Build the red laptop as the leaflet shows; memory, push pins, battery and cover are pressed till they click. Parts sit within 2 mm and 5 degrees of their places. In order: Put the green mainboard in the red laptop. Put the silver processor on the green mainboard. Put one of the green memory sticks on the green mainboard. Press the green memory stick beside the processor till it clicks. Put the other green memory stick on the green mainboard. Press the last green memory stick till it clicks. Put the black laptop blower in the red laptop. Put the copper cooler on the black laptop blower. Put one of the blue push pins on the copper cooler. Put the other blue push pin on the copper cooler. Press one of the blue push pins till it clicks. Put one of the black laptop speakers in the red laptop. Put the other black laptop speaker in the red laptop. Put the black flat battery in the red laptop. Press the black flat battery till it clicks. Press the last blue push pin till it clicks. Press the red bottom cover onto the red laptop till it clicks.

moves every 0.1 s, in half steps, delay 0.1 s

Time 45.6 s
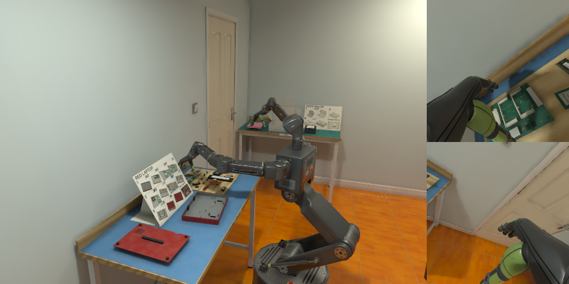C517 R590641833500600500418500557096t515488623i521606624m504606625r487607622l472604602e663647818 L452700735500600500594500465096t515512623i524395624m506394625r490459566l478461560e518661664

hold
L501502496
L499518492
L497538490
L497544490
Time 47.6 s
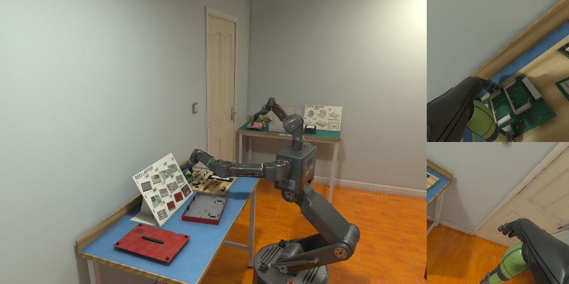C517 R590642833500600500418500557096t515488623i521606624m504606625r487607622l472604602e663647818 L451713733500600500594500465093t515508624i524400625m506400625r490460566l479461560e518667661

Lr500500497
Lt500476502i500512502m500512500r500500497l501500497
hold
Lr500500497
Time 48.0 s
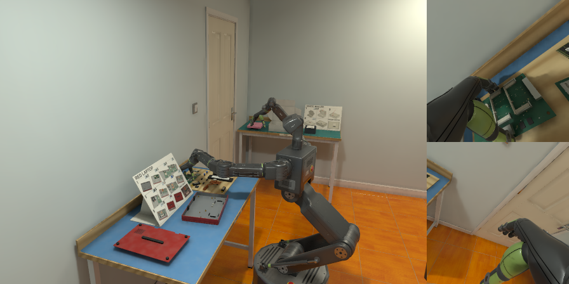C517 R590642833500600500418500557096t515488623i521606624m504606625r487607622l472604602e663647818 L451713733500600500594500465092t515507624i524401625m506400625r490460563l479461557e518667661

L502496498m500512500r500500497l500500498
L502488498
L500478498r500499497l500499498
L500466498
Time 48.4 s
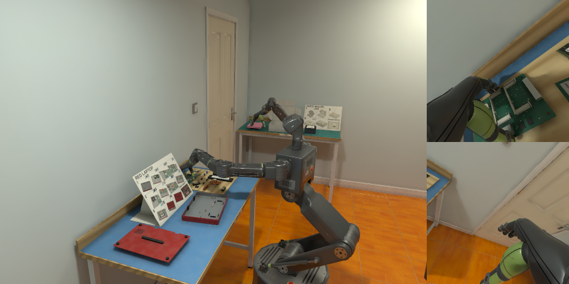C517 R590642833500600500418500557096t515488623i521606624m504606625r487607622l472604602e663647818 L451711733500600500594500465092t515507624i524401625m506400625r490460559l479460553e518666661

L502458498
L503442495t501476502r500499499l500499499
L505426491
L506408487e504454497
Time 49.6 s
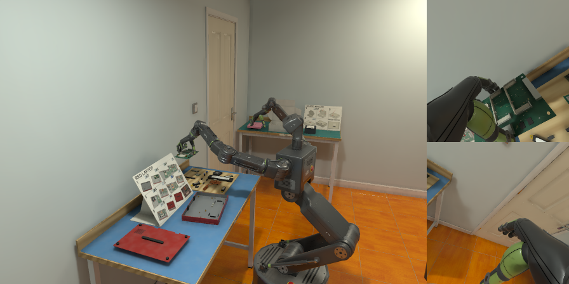C517 R590642833500600500418500557096t515488623i521606624m504606625r487607622l472604602e663647818 L456658722498600500594502467091t515507624i524401625m506400625r489458556l478458551e521643658

L522404444503498504500
L525412436503496504500
L530422429501496504500
L532434420501496504500
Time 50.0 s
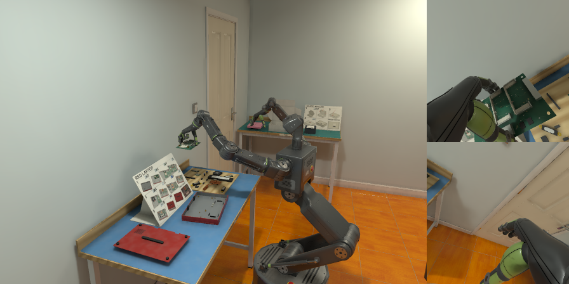C517 R590641833500600500418500557096t515488623i521606624m504606625r487607622l472604602e663647818 L461639710496600502595505469091t515507624i524401625m506400625r489458556l478458551e523635652

L535448412501496504500e512486429
L538468403501496504500e512500415
L539488399501496504500e513518409
L538514401501496504500e514536405
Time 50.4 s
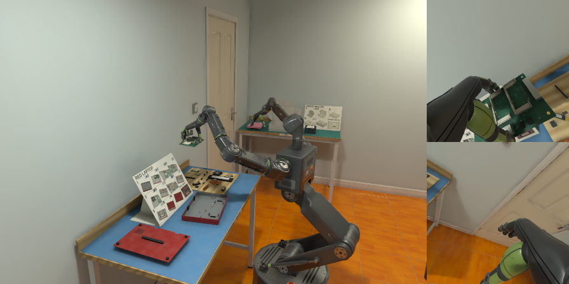C517 R590641833500600500418500557096t515488623i521606624m504606625r487607622l472604602e663647818 L468630691492600502596509472091t515507624i524401625m506400625r489458556l478458551e526632637

L537534408501496504500e516546405
L534552414501496504500e522552406
L531566423502496502500
L526578433502496502500
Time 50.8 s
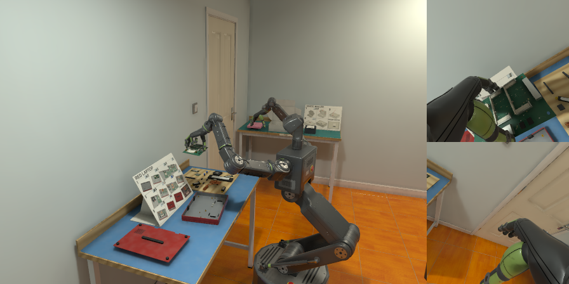C517 R590641833500600500418500557096t515488623i521606624m504606625r487607622l472604602e663647818 L476642670488599503596512476091t515507624i524401625m506400625r489458556l478458551e531645611

L524582442500496502500
L521590450500498502500t502477503i499513502r500499499
L520594457500498502500
L516596461
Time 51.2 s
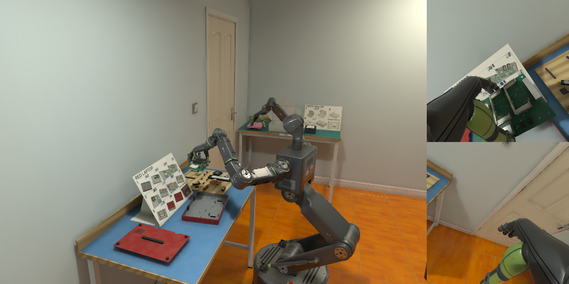C517 R590641833500600500418500557096t515488623i521606624m504606625r487607622l472604602e663647818 L480661659486599503596514478092t516507624i524401625m506401625r490457556l478458551e540658596

L513598466500498500500
L510600472500498502500
L511600478
L509596482
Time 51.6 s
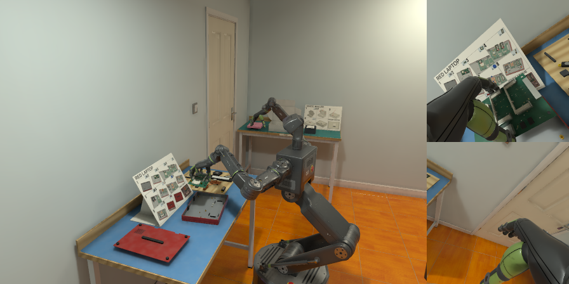C517 R590641833500600500418500557096t515488623i521606624m504606625r487607622l472604602e663647818 L483683653485599503596515479092t516508624i524401625m506401625r490457556l478458551e552665586

L506588485t500476502i499512501
L504570487e528512486
L505550491e521512491
L503526495500498502500
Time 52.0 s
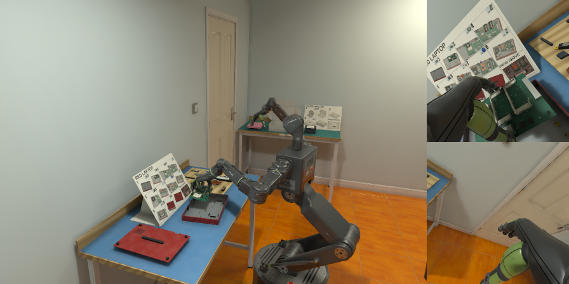C517 R590641833500600500418500557096t515488623i521606624m504606625r487607622l472604602e662647818 L484699650485599503597515479091t516507624i524401625m506401625r490457556l478458551e558667582

hold
hold
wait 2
Lt499476502
L500496502
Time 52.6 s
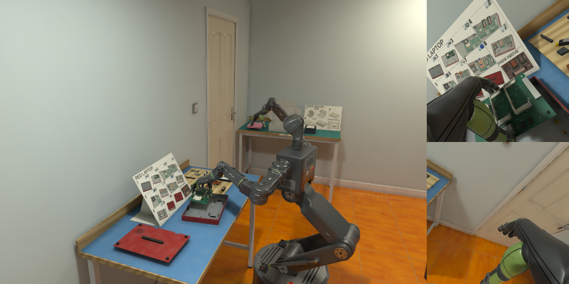C517 R590641833500600500418500557096t515488623i521606624m504606625r487607622l472604602e663647818 L484701650484599503597516479091t516507624i524401625m506401625r490457556l478458551e559667582

L498496502
hold
hold
hold
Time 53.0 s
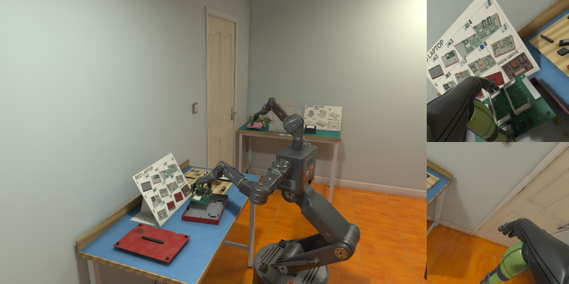C517 R590641833500600500418500557096t515488623i521606624m504606625r487607622l472604602e663647818 L484700650484599503597516479091t515507624i524401625m506401625r490457556l478458551e558667582

L502510502
L504524501
L506530501498500498500
L506530501
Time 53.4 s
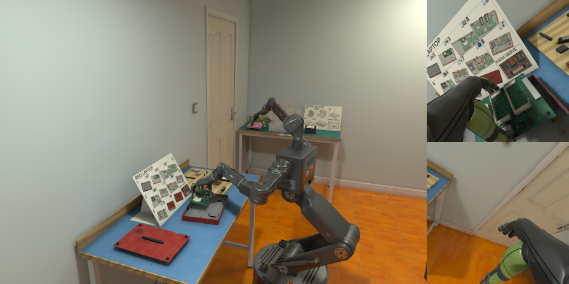C517 R590641833500600500418500557096t515488623i521606624m504606625r487607622l472604602e663647818 L484705650485599503597515479091t515507624i524401625m506401625r490457556l478458551e559667582

L505528503
L504524501
L504514499
hold
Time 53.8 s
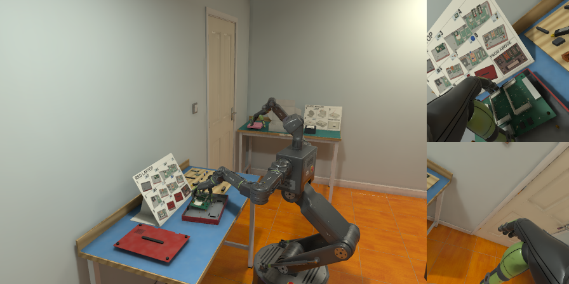C517 R590641833500600500418500557096t515488623i521606624m504606625r487607622l472604602e663647818 L485710651485599502597515479091t515507624i524401625m506401625r490457556l478458551e559667581

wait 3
L498498500
L498498500500500502500
L498500498
L500502498
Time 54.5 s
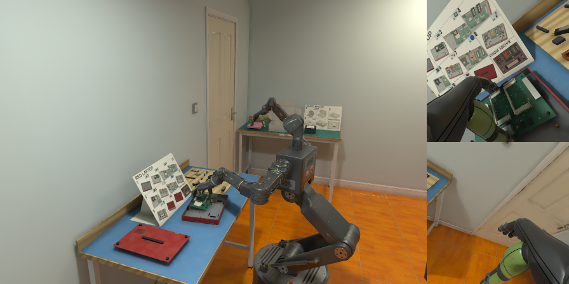C517 R590641833500600500418500557096t515488623i521606624m504606625r487607622l472604602e663647818 L485710650484599502597516479091t515507624i524401625m506401625r490457556l478458551e559667581

L498502500
L500502500
L500502502500500498500
L500502502497500496500
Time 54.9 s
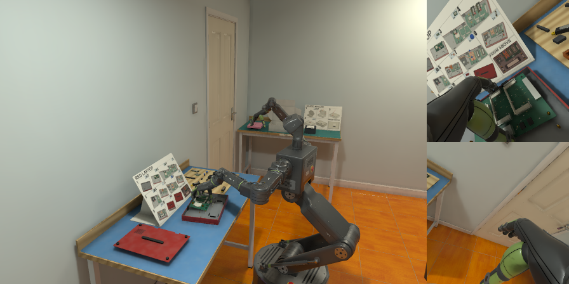C517 R590641833500600500418500557096t515488623i521606624m504606625r487607622l472604602e663647818 L484711650485599502597516479091t515508624i524401625m506401625r490457556l478458551e559667581

L498502500497500494500
L500500500499500494500
L500500502499500496500
hold
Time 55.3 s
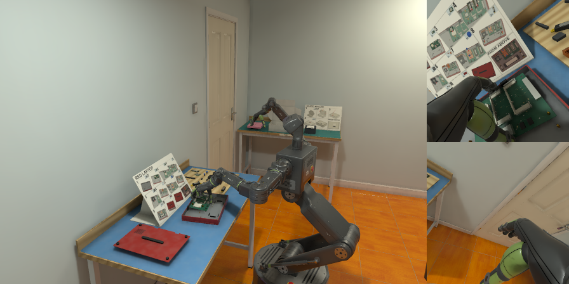C517 R590641833500600500418500557096t515488623i521606624m504606625r487607622l472604602e663647818 L484712650488599501597512479091t515508624i524401625m506401625r490457556l478458551e558667582

L500498500
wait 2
Lt500483503i500509502m500508501
L502494500t500494501i500503500m500503500
L502492500t500501500i500499500m500499500
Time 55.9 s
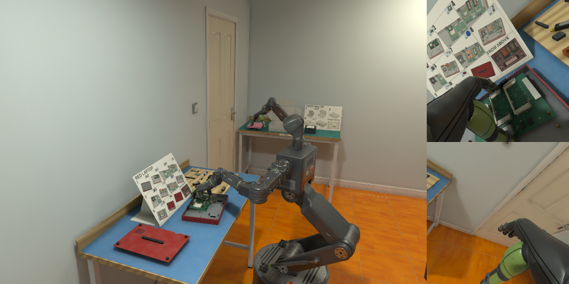C517 R590641833500600500418500557096t515488623i521606624m504606625r487607622l472604602e663647818 L484712650489599501597511479092t515508624i524401625m506401625r490457556l478458551e557667582

L500488502t500503500i500497500m500497500
L500472502t500503499i500496500m500496500
L502456500t500501500i500496500m500497500r500500501l500500501
L502452500t500499500i500498500m500499500r500502504l501502503
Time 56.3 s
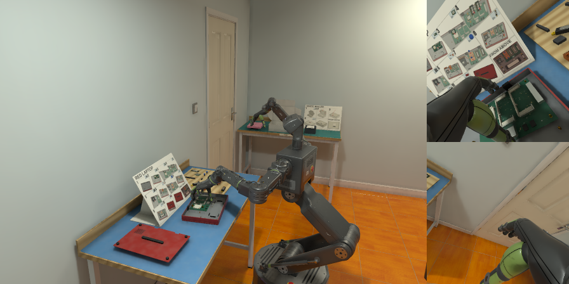C517 R590641833500600500418500557096t515488623i521606624m504606625r487607622l472604602e663647818 L484707650489599501597511479096t515512623i524396625m506397625r490457556l478458551e557667582

L502458500t500498501r500501504l501503504
L500472502i500502500r500502507l500501503
Ll500501502
L502498500r500500504l500500502
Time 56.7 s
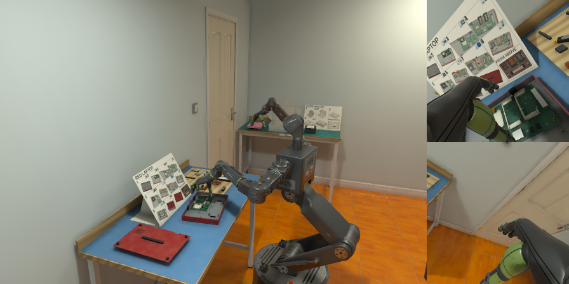C517 R590641833500600500418500557096t515488623i521606624m504606625r487607622l472604602e663647818 L484701650489599501597511479096t515510624i524398625m506397625r490460563l478460555e556666583

Li500499500r500500502
Lr500500502l501500502
hold
L500500500l500500502
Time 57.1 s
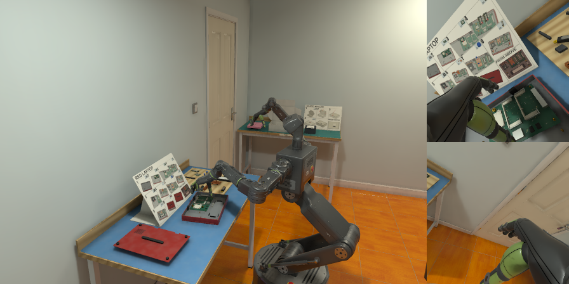C517 R590641833500600500418500557096t515488623i521606624m504606625r487607622l472604602e663647818 L484701650489599501597511479096t515510624i524396625m506397625r490460565l479461557e556666583

Lr500500501l500500502
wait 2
Li499500500m500501500
Li497500500m499515499
Lt500501499i494499499m499540486
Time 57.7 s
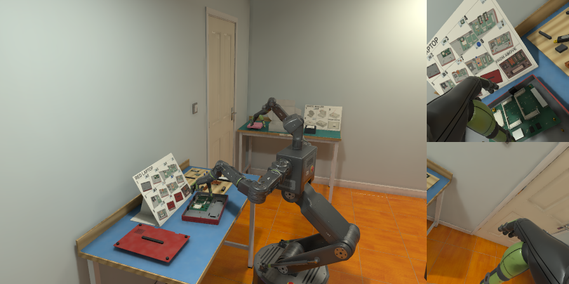C517 R590641833500600500418500557096t515488623i521606624m504606625r487607622l472604602e663647818 L484701650489599501597511479096t515510624i523396625m506398625r490460566l478461559e556666583

Lt500502499i493498499m499554464
Li494498499m501542453
Li497499500m501520464
Lt500501500
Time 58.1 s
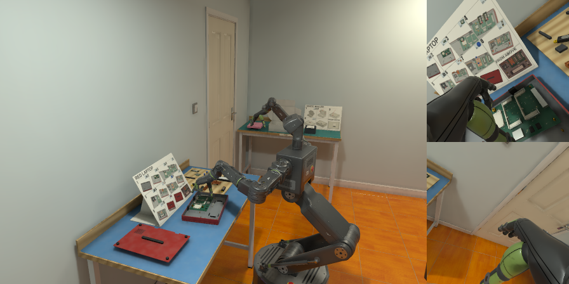C517 R590641833500600500418500557096t515488623i521606624m504606625r487607622l472604602e663647818 L484701650489599501597511479072t515512623i516394624m506456580r490460566l478461559e556666583

Lm500501494
hold
Li500499500m500500499
hold
L501498504t500489502i499510502
